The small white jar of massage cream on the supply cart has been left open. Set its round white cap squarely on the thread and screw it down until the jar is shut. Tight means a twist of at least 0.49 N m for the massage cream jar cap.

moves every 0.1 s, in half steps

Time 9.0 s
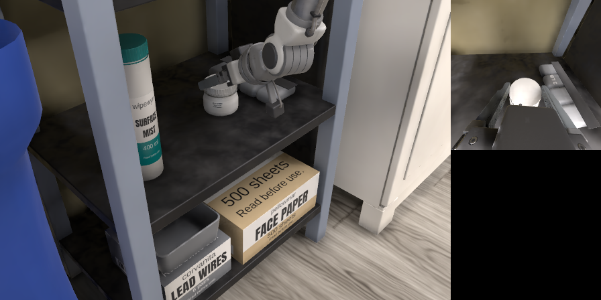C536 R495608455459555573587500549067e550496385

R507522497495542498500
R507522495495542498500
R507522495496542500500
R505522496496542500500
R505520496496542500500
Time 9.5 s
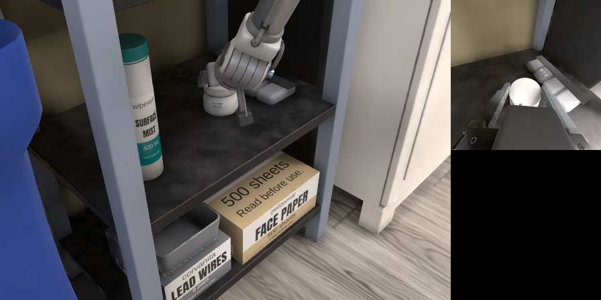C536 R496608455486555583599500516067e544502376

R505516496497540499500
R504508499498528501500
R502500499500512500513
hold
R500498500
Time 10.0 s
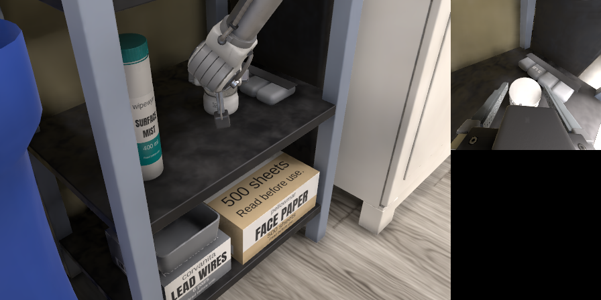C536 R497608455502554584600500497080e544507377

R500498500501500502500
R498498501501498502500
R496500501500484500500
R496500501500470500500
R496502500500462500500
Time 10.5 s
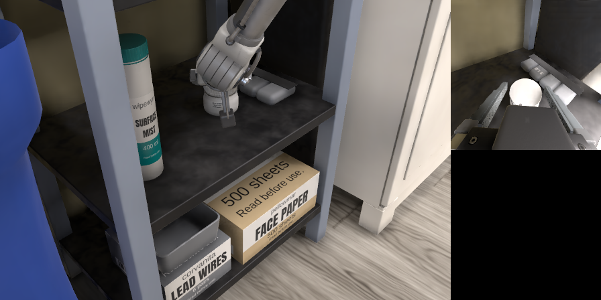C536 R496607456494554584600500506080e544505376

R497502499500460500500
R498502501500458500500
R498502501500458500500
R497504499499460498500
R495502498499460498500
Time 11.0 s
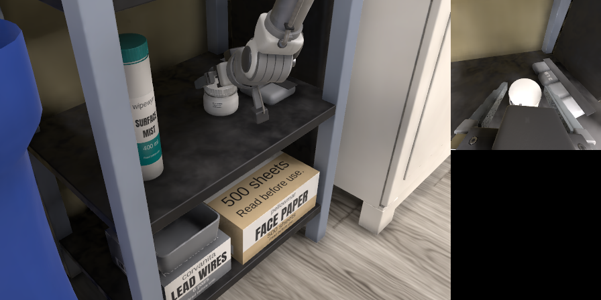C536 R496608456468554578592500539080e545499376

R495502498500458500500
R496502500500458500500
R495502498500458500500
R495502498500458500500
R495502498500458500500
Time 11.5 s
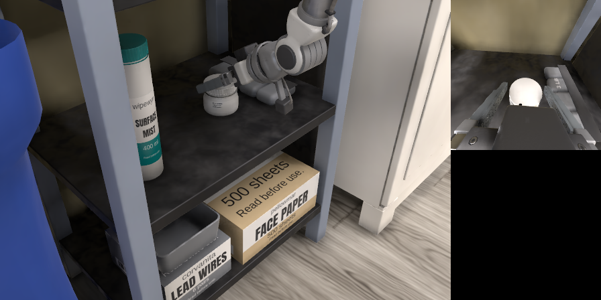C536 R495608455447554565577499564080e553495390

R495500498500458500500
R494500496500458500500
R497500497498456501500
R497502497499458503500
R499502496500460500500
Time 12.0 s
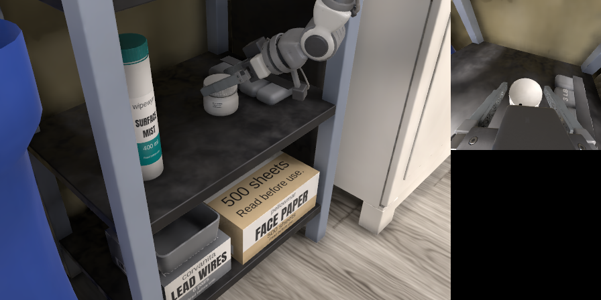C536 R494608455427554541548500587080e564495404

R498502494500472500500
hold
hold
hold
R500500500500500500477
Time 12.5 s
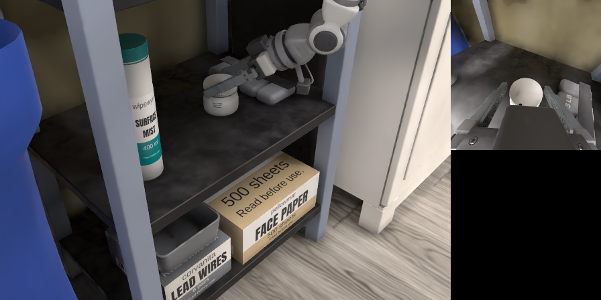C536 R494609454422554531537500593080e568496408

hold
hold
hold
R500502500
R504510499499500498500
R506518498499502496500
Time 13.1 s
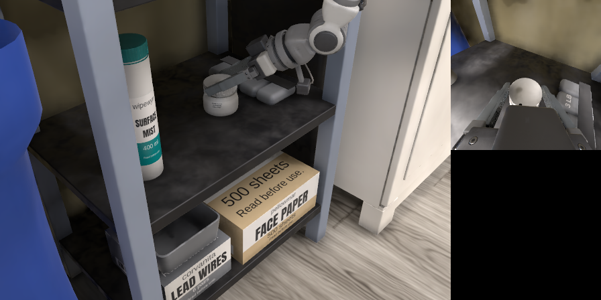C536 R494609454422554531537500593066e568497408

R506522498498516494500
R508524499498530494500
R508526499496540495500
R508526499496540495500
R508526499496542495500
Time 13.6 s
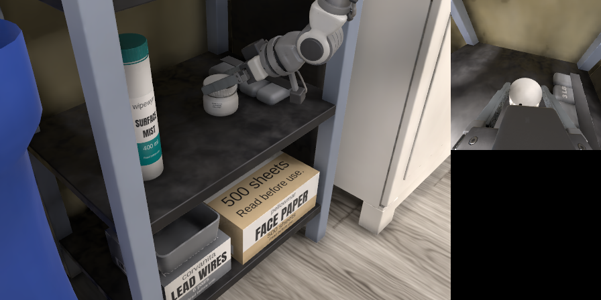C536 R494609455432554550559500581066e561496400

R510526498496542495500
R510526498496542495500
R510526498496540495500
R510526498496542495500
R510524498494542496500e454528428
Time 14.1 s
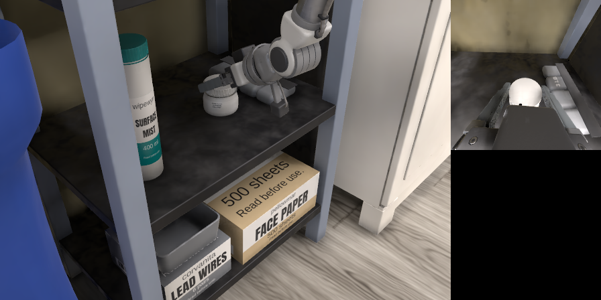C536 R495609455453554570583500556066e550497385

R510524498494542496500
R510524498495542498500
R510524498495542498500
R507524497495540498500
R507522497496540500500
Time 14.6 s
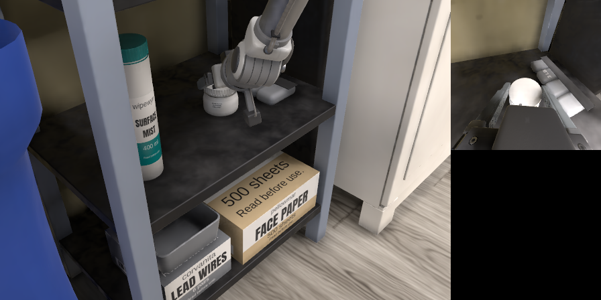C536 R496609456476555580596500529066e542503369

R507522497496540500500
R507520497496542500500
R507518497497540499500
R506510500497526499500
R503502501500512500513
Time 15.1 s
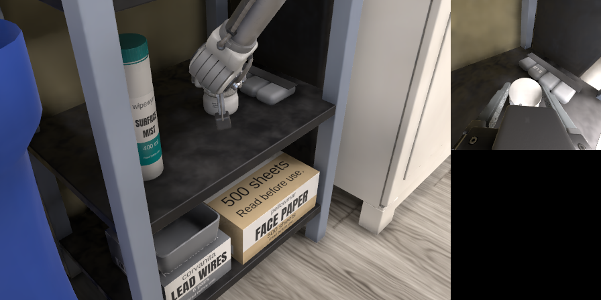C536 R497609456501554584600500498067e542509372

R503500501
R499494503
hold
R498500501500498500500
R498500501500484500500
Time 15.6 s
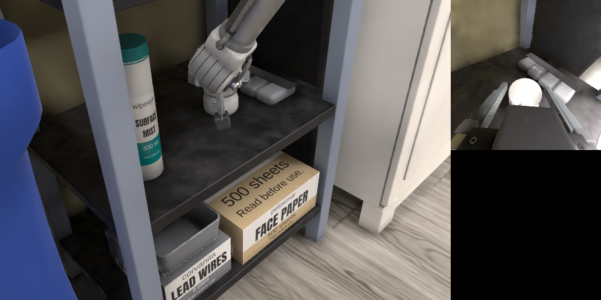C536 R497609456502554584600500498080e542509372

R496500500500470500500
R496500500500462500500
R496500500500460500500
R497500499500460500500
R497500499500460500500
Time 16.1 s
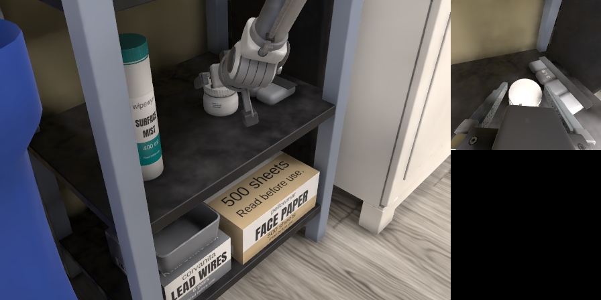C536 R496608456478554581597500526080e541504366

R497502499500460500500
R497502499500458500500
R494502496498458501500
R494502496498458501500
R492500496500458500500
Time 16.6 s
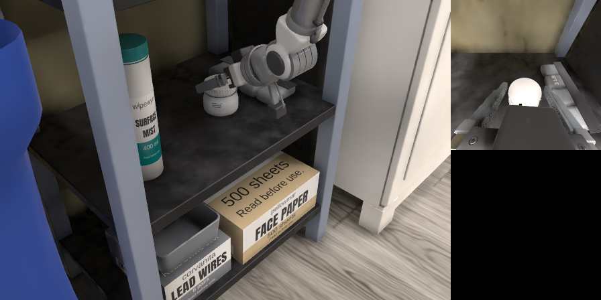C536 R495609456451554568581500558080e546498378

R495500498500458500500
R494500496500456500500
R497500497498456501500
R496500495500458500500e539498560
R497500497500458500500
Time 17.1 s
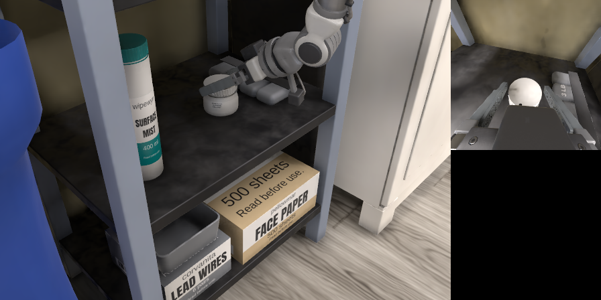C536 R494609455431554548557500582080e555496394

R496500495500458500500
R501502497498460501500
R500502496500472500500
hold
R497500497
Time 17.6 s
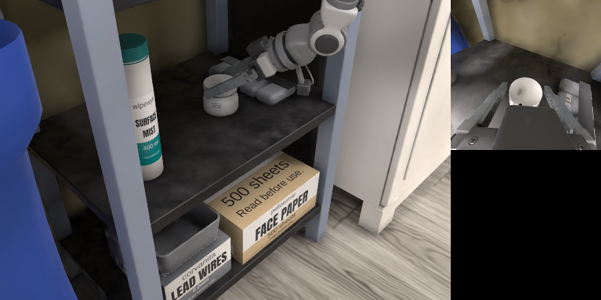C536 R494609454422554532538500593080e563497403

hold
hold
R500500500
R500500500500500500477
hold
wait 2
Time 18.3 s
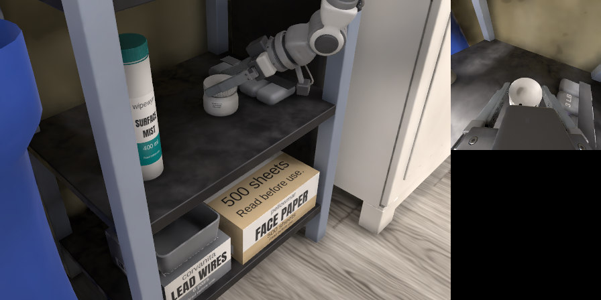C536 R494609454422555532538500593067e563497403

hold
R504508499499500498500
R506516498499502496500
R506520498496516495500
R508522499496530495500
R508524499496540495500
R508524499496540495500
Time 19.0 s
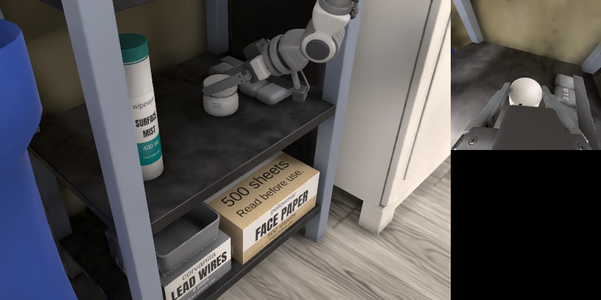C536 R494609454428555543551500586067e558496398

R510524498496542495500
R510524498496542495500
R510524498496542495500
R510524498496542495500
R510524498494542496500e456526422
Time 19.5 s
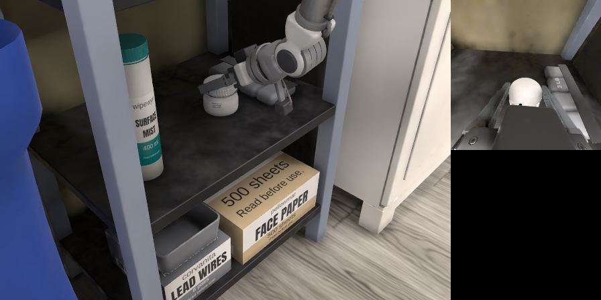C536 R495609455447555565577500564067e548498383

R512524498494542496500e457534420
R512524498494542496500
R512524498496540495500
R509524497495540498500
R507522497495536498500e479548439
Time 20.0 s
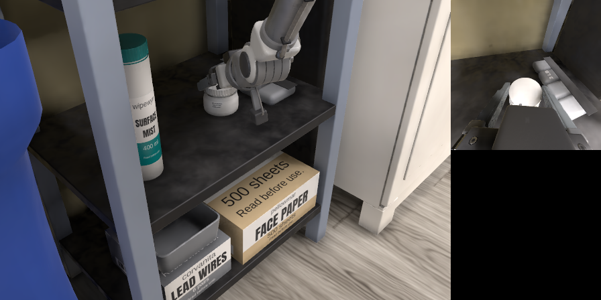C536 R496609456473555579595500532067e539505362

R505522496496536500500e493532486
R505522496496538500500
R505520496496540500500
R506518498496540500500
R506510498498530501500
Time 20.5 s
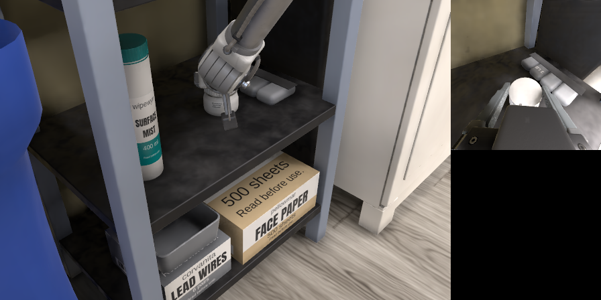C536 R496609456499555583600500502067e540509365

R504502499500516500512
R502500499
R499496503
hold
hold
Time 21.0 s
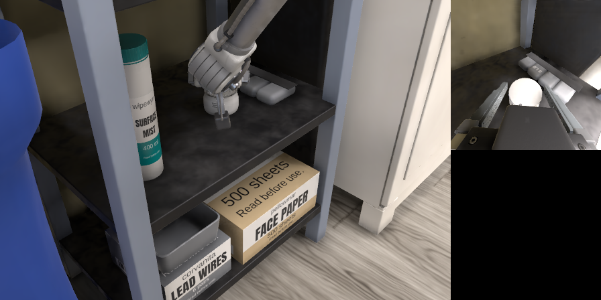C536 R497609456502555584600500498079e540510367

R498500501501490502500
R496498501503474501500
R495496504503462501500e487494443
R494496502503458501500
R496496501503460501500e488512440
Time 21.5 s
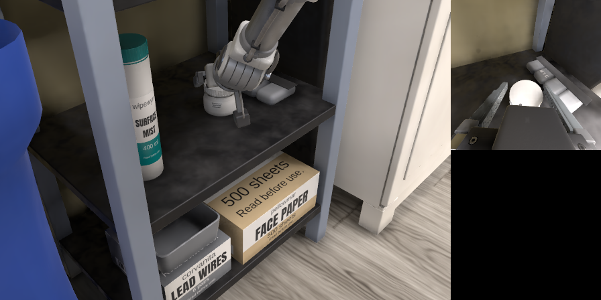C536 R495608457481553583598501522079e538509359

R498498501502464499500e499492492
R499498503502466499500
R494498502503462501500
R491500499503458501500
R487498499501456504500
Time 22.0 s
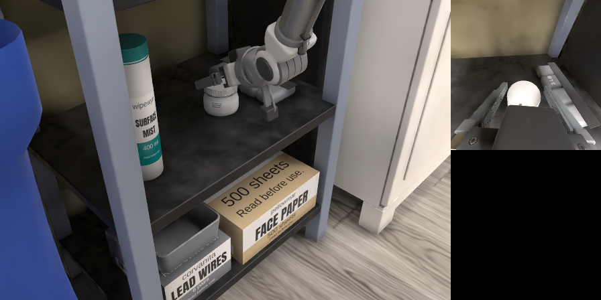C536 R495608457457552574587500550079e540504366

R486496497501456502500
R490496497501456502500
R490496495501454502500
R492498496501454504500
R492496495501456504500
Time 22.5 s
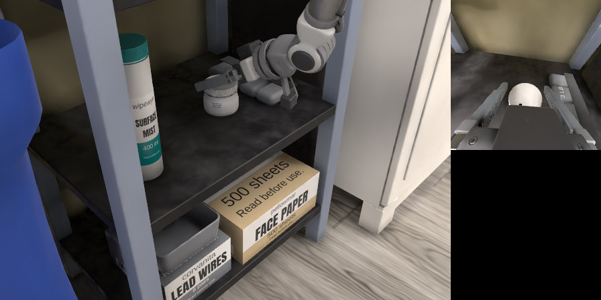C536 R492607456433550555564500577079e548499383

R494496496501456504500
R492496495501458502500
R497498497501472502500
hold
hold
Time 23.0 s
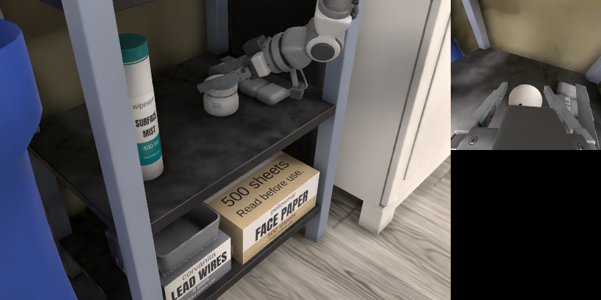C536 R491606455422548539545501589079e554499394

hold
R501500502500500500485
hold
hold
hold
R500502500
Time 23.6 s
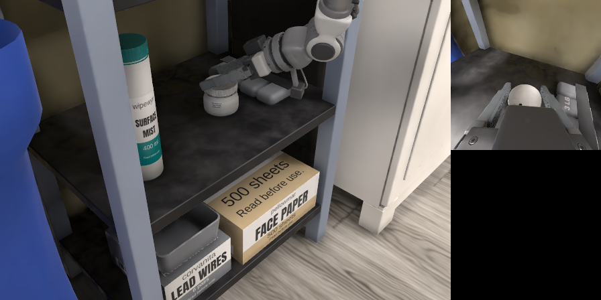C536 R492606455422548539545501589064e554500394

R500508500499500498500
R502514499499500496495
R506522498498500494500
R510530498497504493490
R513534500497518491490
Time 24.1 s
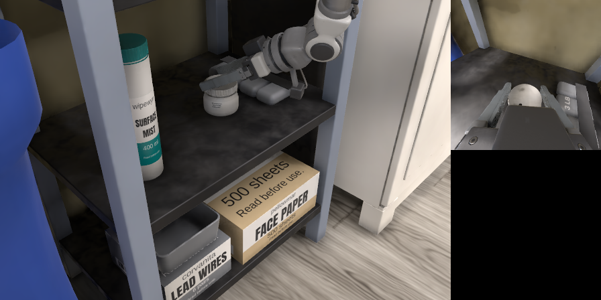C536 R492607455422549540546501589063e554500394

R513536501497532491490
R516538503497542491500
R518538502497544491500e461516436
R518538502495544491500e460524434
R518538502495542491500
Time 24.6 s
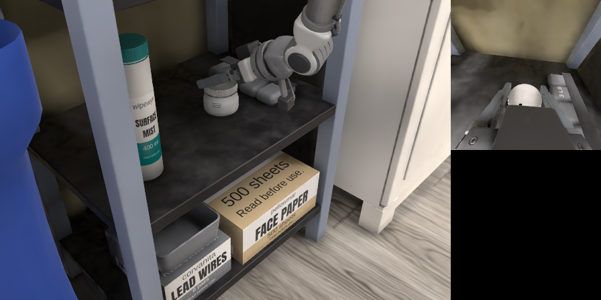C536 R493607457437549560569500572063e547500382

R519540499495542491500
R521542499495542491500
R523546498493544492500
R522548496492544490500
R521550494490540491500
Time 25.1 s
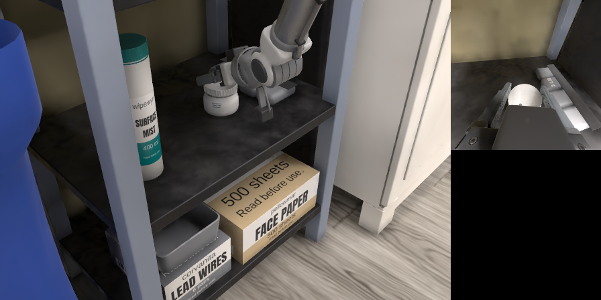C536 R494607458464549579591500541063e540506364

R521552492491536493500e481568432
R518550491490534495500e488558462
R514550493490534495500
R514552491490532497500
R517564489488530496500
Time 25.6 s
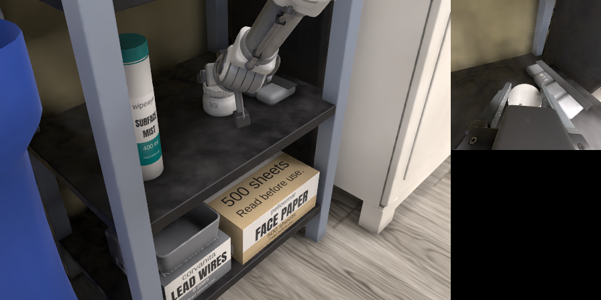C536 R495607458483549585598501519063e537514355

R520574486484528497500
R522582485482528496500
R523588483482528496500
R523590483482524496500
R498508501499496498500
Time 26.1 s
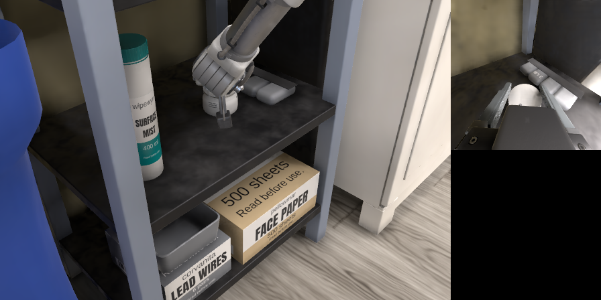C536 R496607458500549587600501500063e539514364

hold
hold
hold
R501508502498500501500
R501506502
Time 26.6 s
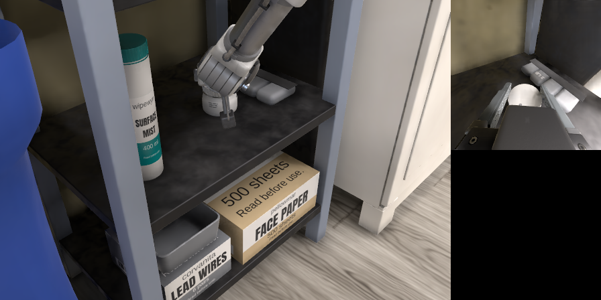C536 R496607458495549587600500505063e538512362

R502504499
R502502499500500500516
hold
hold
R500502500
hold
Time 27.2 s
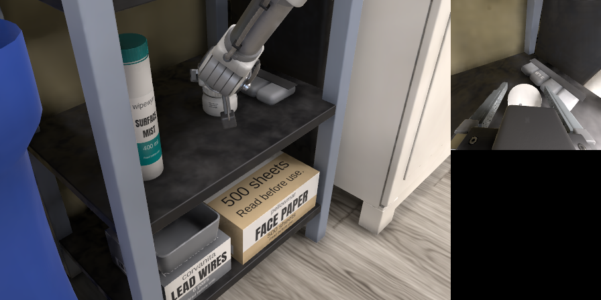C536 R496607458495549587600500505079e538512362

R501500491
R504496477
R507492457496494500500
R512488442493488498500e497458446
R518482427486480497500e500442425
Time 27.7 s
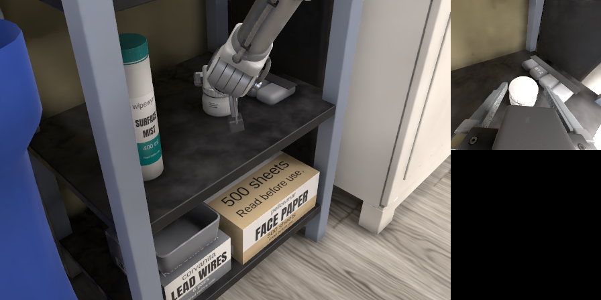C536 R498605450491552585599500510079e538507356

R527480417481472494500e504438409
R535478416478468493500e513428420
R543480422478470493500e524410474
R545480426478472493500e538388533
R545478426478470493500e550378567
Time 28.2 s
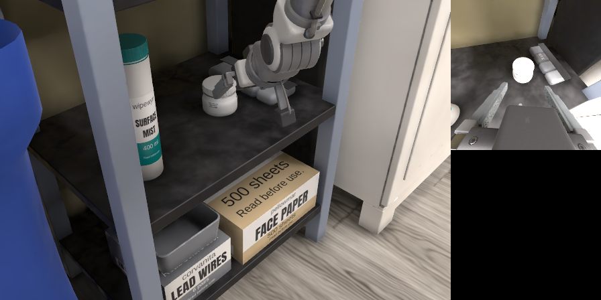C536 R506600431475566571594499534079e542488345

R539478428479470495500
R525484452486480497500
hold
R499500498
hold
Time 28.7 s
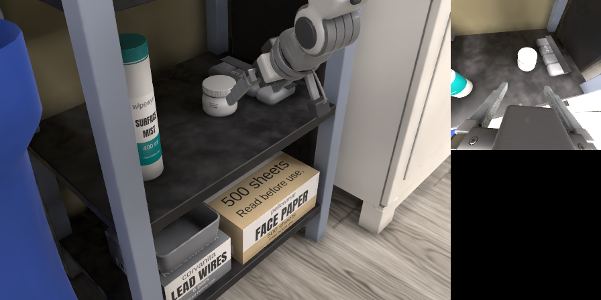C536 R511598423469572562590500545079e549474354

hold
hold
hold
hold
hold
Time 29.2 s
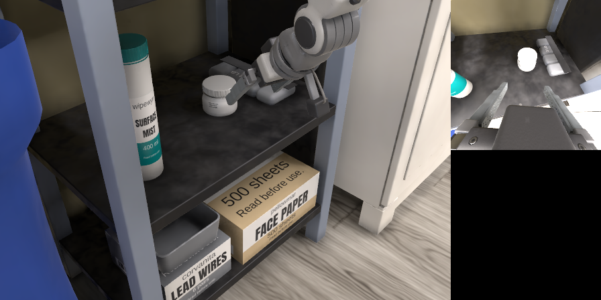C536 R511598423469572562590500544079e549474354

done
